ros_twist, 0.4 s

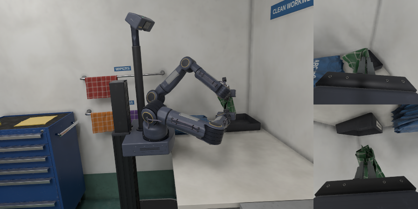R 570 112 1003, 43 90 -8, -90 43 -2, 10. L 578 132 1134, 43 87 -25, 90 -44 3, 3. Base. Camera 119 -1312 1420, -3 97 -22, 100 2 -7

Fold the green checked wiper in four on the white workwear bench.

right_twist: {linear: {x: 0.062, y: 0.034, z: 0.010}, angular: {x: 0.35, y: -0.14, z: -0.21}}
right_gripper: {position: 0.006}
left_twist: {linear: {x: 0.044, y: -0.013, z: 0.017}, angular: {x: 0.35, y: -0.11, z: -0.23}}
left_gripper: {position: 0.000}
cmd_vel: {linear: {x: 0.000, y: 0.000}, angular: {z: 0.000}}
